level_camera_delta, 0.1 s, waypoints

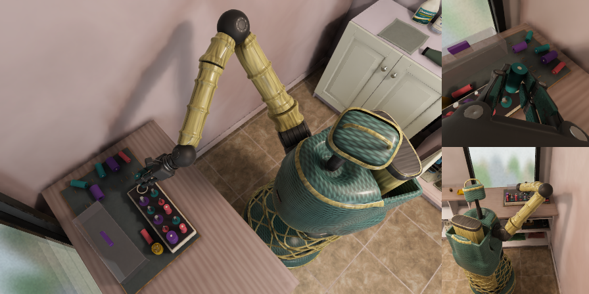R -271 1045 411, -73 67 -12, 5 23 97, 29. Base. Camera 1212, 3 88 47, 100 -3 0

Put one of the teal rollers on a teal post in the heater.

R528499485515483526492 B500500500
